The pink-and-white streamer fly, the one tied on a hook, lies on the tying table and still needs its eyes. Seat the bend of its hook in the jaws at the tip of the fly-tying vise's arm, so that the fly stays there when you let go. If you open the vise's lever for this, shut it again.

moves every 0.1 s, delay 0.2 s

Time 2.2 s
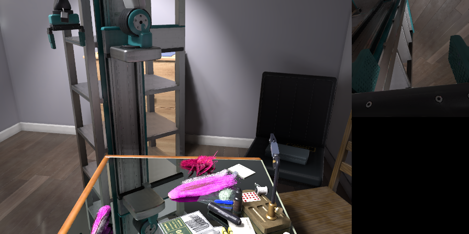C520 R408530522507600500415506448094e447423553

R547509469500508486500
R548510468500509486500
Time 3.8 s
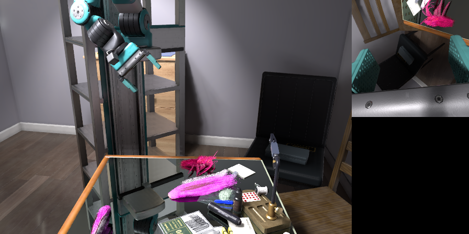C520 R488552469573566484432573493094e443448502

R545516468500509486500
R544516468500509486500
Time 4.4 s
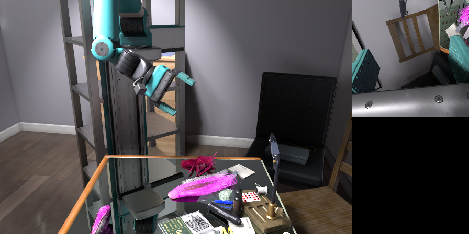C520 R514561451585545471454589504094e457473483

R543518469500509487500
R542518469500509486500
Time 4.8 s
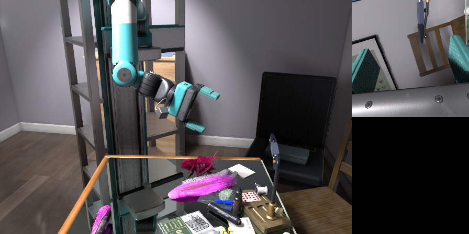C520 R535570436588527460475596510094e470491477

R542518470500510487500
R537517473500509486500
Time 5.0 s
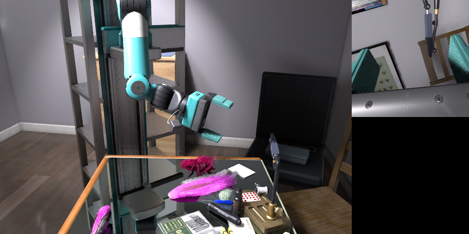C520 R542573432587521456482598512094e477500477

R531514478500509486500
R524510484500507490500
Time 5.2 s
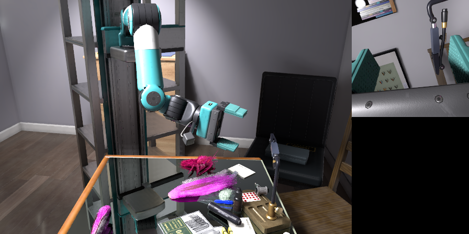C520 R552577425586511449496599513094e483510478

R518507489500504495500
R510505493
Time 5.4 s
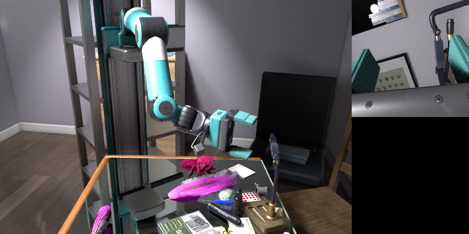C520 R557579422584505446502599514094e487518479

hold
R500500499
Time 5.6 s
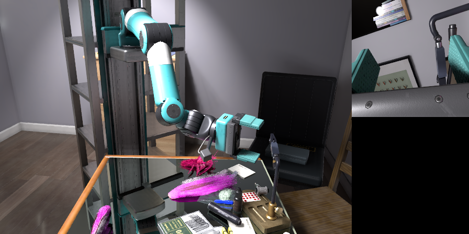C520 R559580421584505445503599514094e489520480

hold
hold
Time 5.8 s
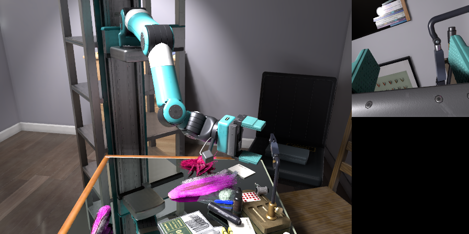C520 R559580421583505445503599514094e489520480

R504500496497503502500
R511500490492507503500
R515499488490509503500
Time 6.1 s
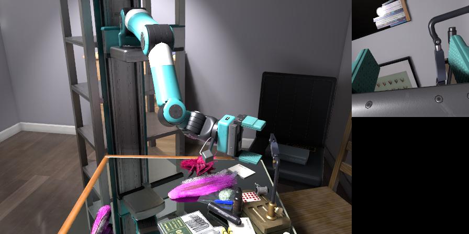C520 R560580420582505443502599511094e490520480

R515500488492509502500
R512498490495506501500
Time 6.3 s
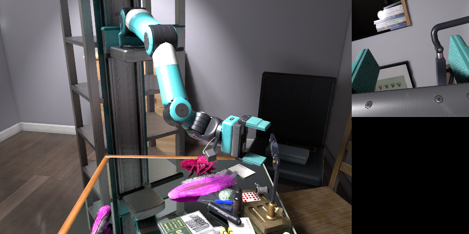C520 R562580418579502439501600505094e494521482

R508499493497503501500
R504502496
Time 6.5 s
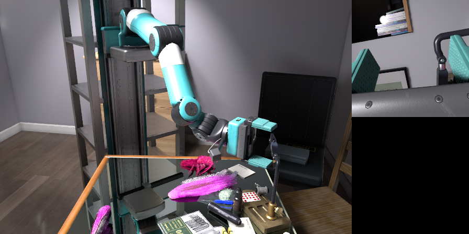C520 R565580415576500435500600500094e497522483

R502506499
R501512502
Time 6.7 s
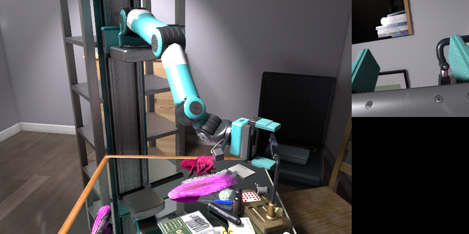C520 R566580414575500434500600499094e498523484

R500517505
R501522509
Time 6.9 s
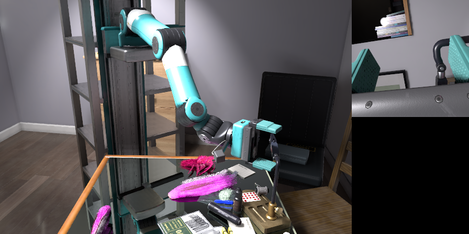C520 R566583415575500434500600499093e498525484

R502523512
R502521512
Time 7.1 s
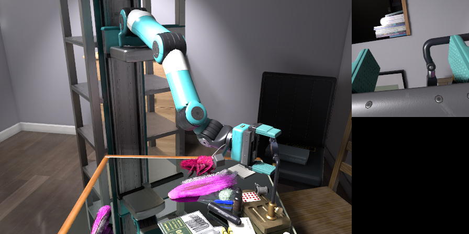C520 R567586416575500434500600499094e498529485

R502516510
R502511508
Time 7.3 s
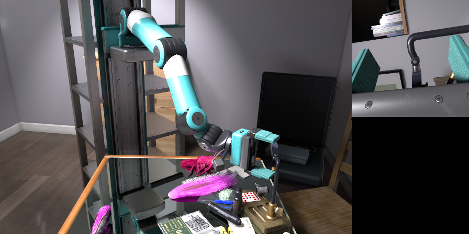C520 R567591419575500434499600499094e499532487

R502507506
hold
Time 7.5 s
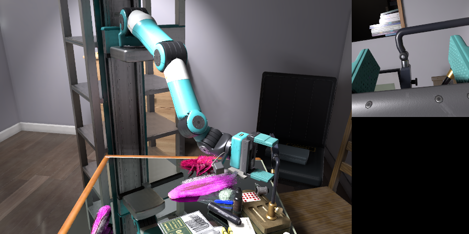C520 R567594421575500434499600499094e499534488

R500501501
hold
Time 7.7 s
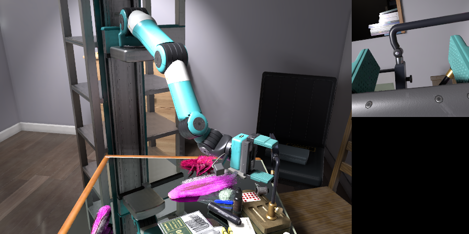C520 R568594421575500434499600499094e500535488

hold
R499499500
R492495502
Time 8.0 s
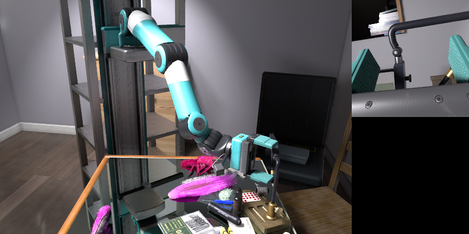C520 R568594421575500434499600499094e499535488

R483491504501500500500
R474491504502499504500
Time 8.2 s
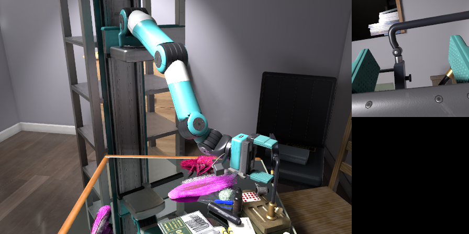C520 R565593422575500434499600499094e499534487

R468494504503498509500
R463495504505498513500
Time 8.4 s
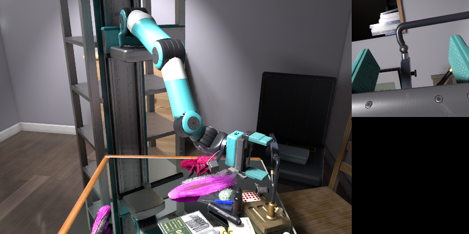C520 R561592423575503434497600501094e496529484

R458495504506497516500
R457496503506497517500
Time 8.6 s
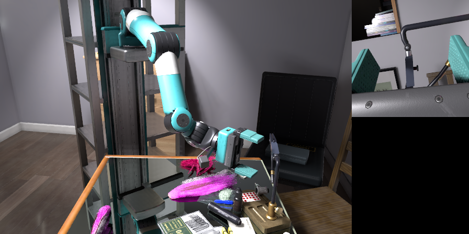C520 R553591423575512435488599504094e491521481

R455497502507497517500
R455499502507497517500
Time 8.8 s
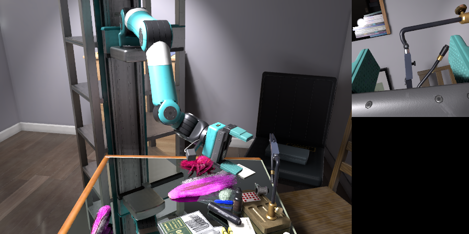C520 R542590424574526438473596509094e485513478

R454500501507497518500
R453501500507497518500
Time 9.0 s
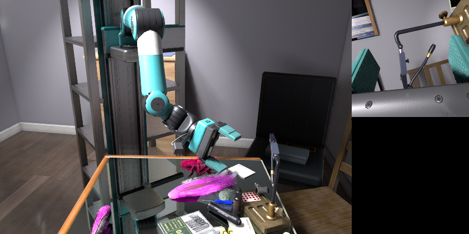C520 R533590425571538441461591513094e480505477

R454502499507497518500
R454504498507497518500
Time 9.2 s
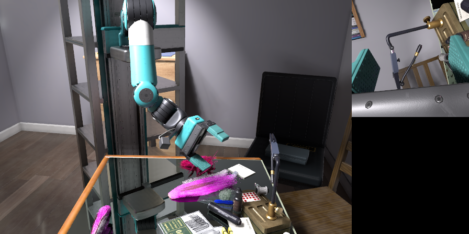C520 R523590425567550445450585516094e474498477

R454505498507497518500
R453506498507497518500
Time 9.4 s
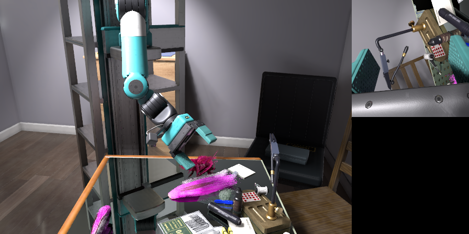C520 R514591424561560449439577518094e470493477

R452507498507497518500
R453509497507497518500
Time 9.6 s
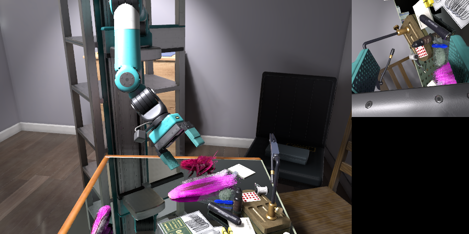C520 R504592424554570453429568520094e466489477

R454511496507497518500
R455513496507497518500
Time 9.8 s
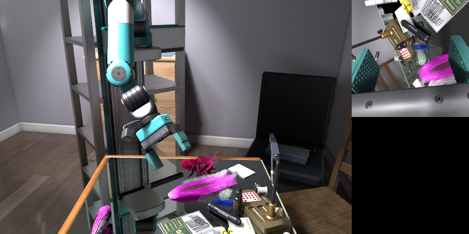C520 R494594423546578458421557521094e463487478

R455516495507498518500
R457518496507498518500
